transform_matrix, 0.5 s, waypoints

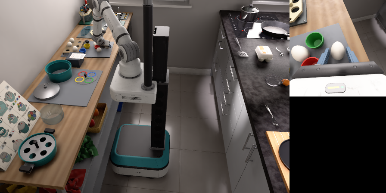R 360 -542 30, -14 -69 -71, -98 19 0, 52. Base. Camera -191 1341 1106, 9 -75 -66, -99 -11 -1
matrix: -0.131 -0.982 -0.135 0.360 -0.696 0.188 -0.693 -0.542 0.706 0.004 -0.708 0.030; gripper: 0.052
base: 0.000 0.000 0.000

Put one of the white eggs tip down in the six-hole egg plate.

matrix: -0.131 -0.982 -0.135 0.360 -0.696 0.188 -0.693 -0.541 0.706 0.003 -0.708 0.030; gripper: 0.039
